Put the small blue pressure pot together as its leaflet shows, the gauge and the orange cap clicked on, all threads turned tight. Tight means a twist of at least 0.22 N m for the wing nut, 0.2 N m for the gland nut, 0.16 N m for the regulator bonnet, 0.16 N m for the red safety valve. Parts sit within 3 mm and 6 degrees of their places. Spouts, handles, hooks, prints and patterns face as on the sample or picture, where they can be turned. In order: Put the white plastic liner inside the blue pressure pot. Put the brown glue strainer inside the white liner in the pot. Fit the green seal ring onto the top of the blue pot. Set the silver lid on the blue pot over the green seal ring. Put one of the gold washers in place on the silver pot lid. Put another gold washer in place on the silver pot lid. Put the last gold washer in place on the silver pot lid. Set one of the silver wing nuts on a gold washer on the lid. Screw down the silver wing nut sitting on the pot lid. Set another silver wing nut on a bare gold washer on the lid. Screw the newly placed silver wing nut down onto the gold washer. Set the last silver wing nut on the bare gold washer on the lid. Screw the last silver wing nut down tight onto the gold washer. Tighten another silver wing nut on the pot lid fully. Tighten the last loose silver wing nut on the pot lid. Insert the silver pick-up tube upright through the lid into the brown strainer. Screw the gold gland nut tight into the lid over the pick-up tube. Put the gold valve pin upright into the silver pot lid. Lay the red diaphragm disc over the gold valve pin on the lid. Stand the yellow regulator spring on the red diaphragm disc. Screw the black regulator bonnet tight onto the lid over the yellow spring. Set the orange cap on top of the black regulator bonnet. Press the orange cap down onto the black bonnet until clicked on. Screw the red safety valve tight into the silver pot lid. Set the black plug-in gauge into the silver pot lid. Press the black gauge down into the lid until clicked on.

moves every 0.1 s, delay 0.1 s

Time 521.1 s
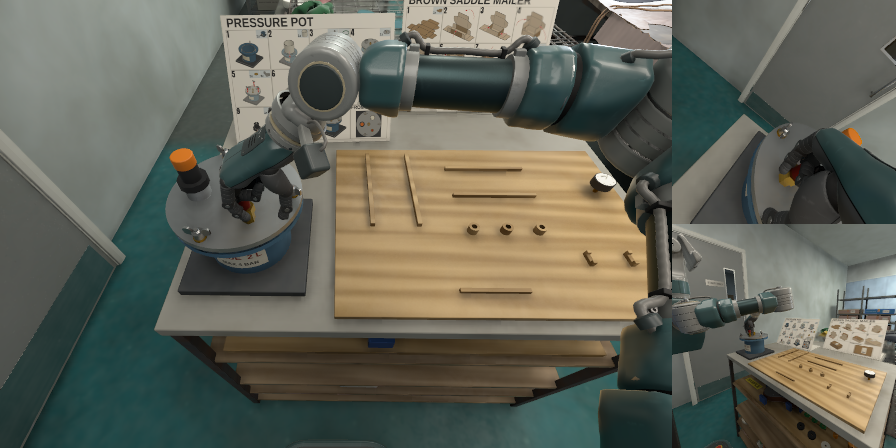C552 R471585325501600499400501495027t515516624i517573625m506544575r490540566l478539559e574534311 E500552

R492500510i498506500
R495501508i497504500
Ri498500500
R500499499
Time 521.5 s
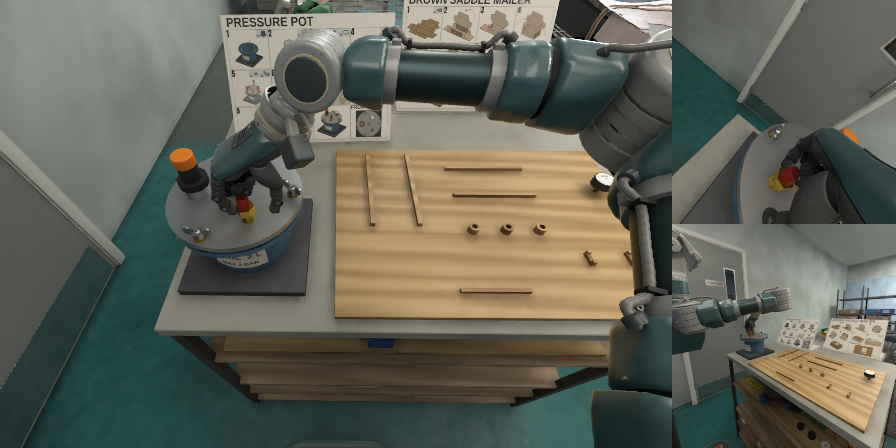C552 R468586328501600499400501495030t515516624i515580625m506544575r490540566l478539559e572534312 E500552

Ri499497500
hold
Ri500496500
R500500502i501495500
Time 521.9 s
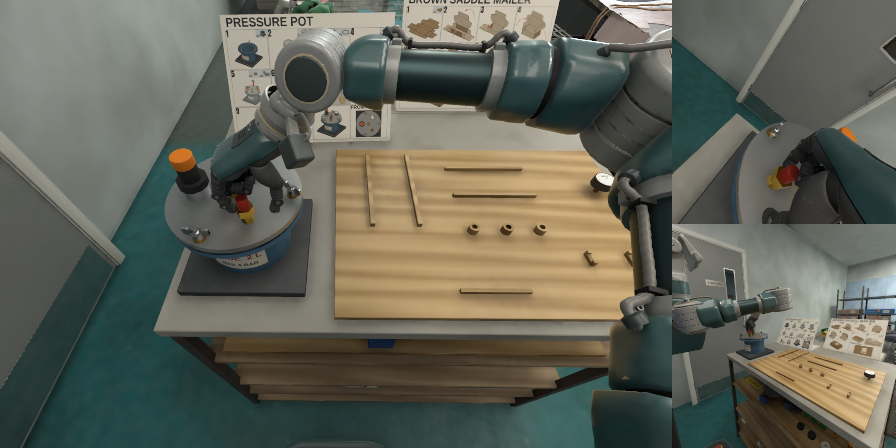C552 R468585328501600500400501495031t515516624i513581626m506544575r490540566l478539559e572534311 E500552

R502500507i501495500
R506500509i501494500
R509500508
R512500503i501493499
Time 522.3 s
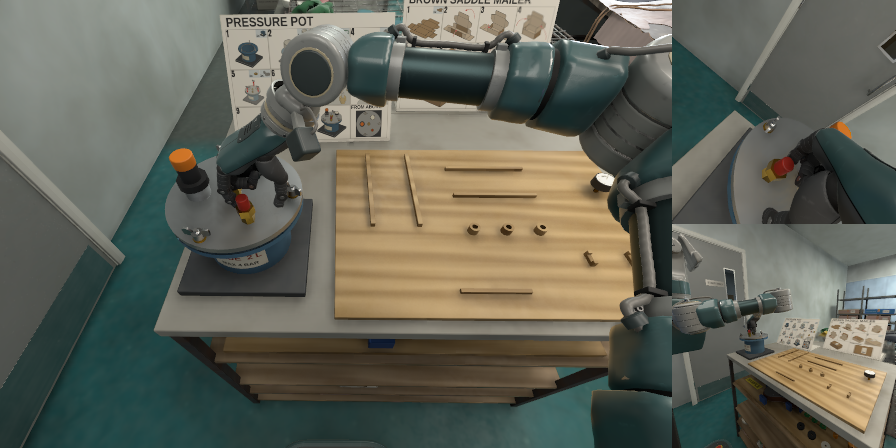C552 R471585331501600500400501495031t515516624i514580626m506544575r490540566l478539559e574535311 E500552

R513500498
R511500492i502492499
R508500487
R503500483i503494500
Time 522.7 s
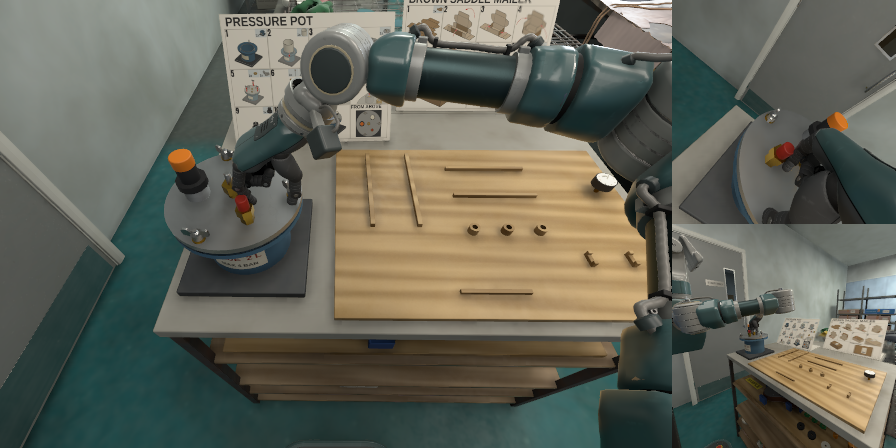C552 R476585331501600500400501497028t515516624i514576625m506544574r490540566l478539559e578535308 E500552

R498500479
R491501480i502502501e496495501
R486501487i501507501
R486501496i500506501
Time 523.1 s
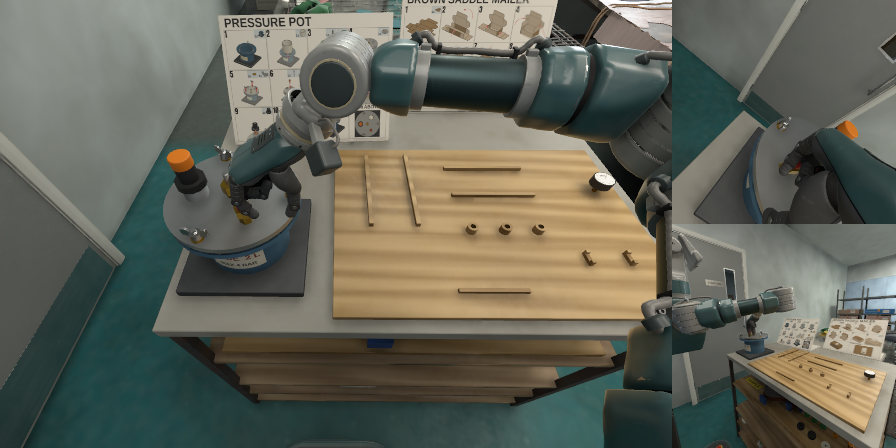C552 R473585325501600500400501495025t515516624i517570625m506544575r490540566l478539559e577534309 E500552

R487501501i499508501
R488501505i498506500
R490500509i498506500
R494500514i497508500
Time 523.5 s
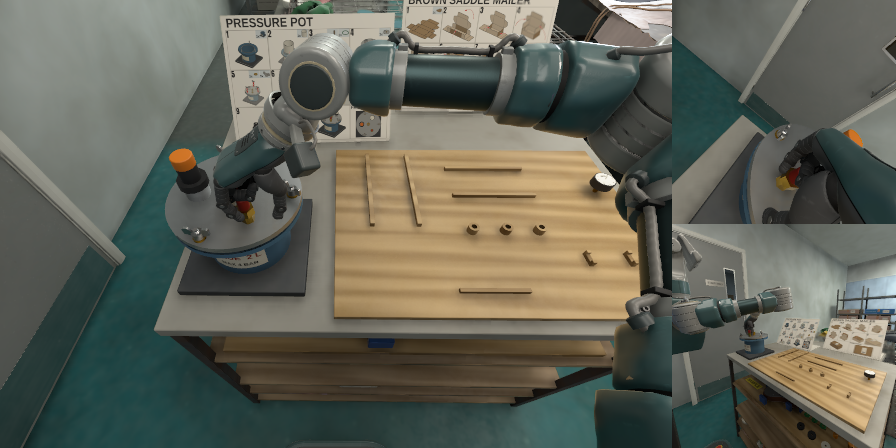C552 R469586325501600499400501494026t515517624i517572625m506544575r490540566l478539559e573534311 E500552

R498499518i497510501
R503500520i496511500
R508500520i494510500
R512500518i492506499
